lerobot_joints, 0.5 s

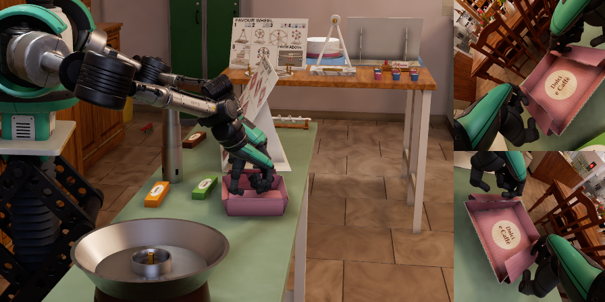R joints 90 56 -108 105 60 -46 37, 501 -190 899, -7 -11 -99, 90 42 -11, 20, tips 17 23 106, 17 71 107, 6 44 74, -10 40 66, -22 39 60. L joints 60 24 -71 93 37 -74 43, 513 -1 904, -8 8 -99, -93 35 11, 16, tips 17 -25 107, 17 -68 107, 6 -43 74, -10 -40 66, -22 -39 60. Torso joints 318. Camera 351 -1726 1454, 6 96 -28, 100 -6 0
{"right_j1.pos": 89.8, "right_j2.pos": 55.6, "right_j3.pos": -108.4, "right_j4.pos": 105.0, "right_j5.pos": 59.9, "right_j6.pos": -45.6, "right_j7.pos": 36.6, "right_grip.pos": 21, "right_thumb_x.pos": 17.3, "right_thumb_y.pos": 22.6, "right_thumb_z.pos": 106.5, "right_index_x.pos": 16.7, "right_index_y.pos": 71.5, "right_index_z.pos": 107.4, "right_middle_x.pos": 6.1, "right_middle_y.pos": 43.5, "right_middle_z.pos": 74.4, "right_ring_x.pos": -10.0, "right_ring_y.pos": 40.2, "right_ring_z.pos": 66.1, "right_little_x.pos": -21.5, "right_little_y.pos": 39.1, "right_little_z.pos": 59.7, "left_j1.pos": 60.0, "left_j2.pos": 23.6, "left_j3.pos": -71.1, "left_j4.pos": 92.6, "left_j5.pos": 37.2, "left_j6.pos": -73.9, "left_j7.pos": 43.4, "left_grip.pos": 16, "left_thumb_x.pos": 16.7, "left_thumb_y.pos": -24.9, "left_thumb_z.pos": 106.8, "left_index_x.pos": 17.3, "left_index_y.pos": -67.6, "left_index_z.pos": 106.8, "left_middle_x.pos": 6.1, "left_middle_y.pos": -43.4, "left_middle_z.pos": 73.9, "left_ring_x.pos": -9.9, "left_ring_y.pos": -40.2, "left_ring_z.pos": 66.3, "left_little_x.pos": -21.7, "left_little_y.pos": -39.0, "left_little_z.pos": 60.1, "t1.pos": 318.4}

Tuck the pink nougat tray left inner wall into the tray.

{"right_j1.pos": 89.4, "right_j2.pos": 55.0, "right_j3.pos": -108.8, "right_j4.pos": 103.9, "right_j5.pos": 60.4, "right_j6.pos": -45.9, "right_j7.pos": 36.2, "right_grip.pos": 23, "right_thumb_x.pos": 17.2, "right_thumb_y.pos": 22.5, "right_thumb_z.pos": 106.5, "right_index_x.pos": 15.6, "right_index_y.pos": 75.0, "right_index_z.pos": 110.3, "right_middle_x.pos": 6.1, "right_middle_y.pos": 43.5, "right_middle_z.pos": 74.5, "right_ring_x.pos": -10.0, "right_ring_y.pos": 40.3, "right_ring_z.pos": 65.7, "right_little_x.pos": -21.3, "right_little_y.pos": 39.2, "right_little_z.pos": 59.0, "left_j1.pos": 60.4, "left_j2.pos": 23.1, "left_j3.pos": -72.1, "left_j4.pos": 89.6, "left_j5.pos": 41.7, "left_j6.pos": -69.1, "left_j7.pos": 31.6, "left_grip.pos": 21, "left_thumb_x.pos": 16.7, "left_thumb_y.pos": -22.9, "left_thumb_z.pos": 106.8, "left_index_x.pos": 16.3, "left_index_y.pos": -73.0, "left_index_z.pos": 107.6, "left_middle_x.pos": 6.1, "left_middle_y.pos": -43.5, "left_middle_z.pos": 74.1, "left_ring_x.pos": -9.9, "left_ring_y.pos": -40.2, "left_ring_z.pos": 66.4, "left_little_x.pos": -21.5, "left_little_y.pos": -39.1, "left_little_z.pos": 60.1, "t1.pos": 318.0}
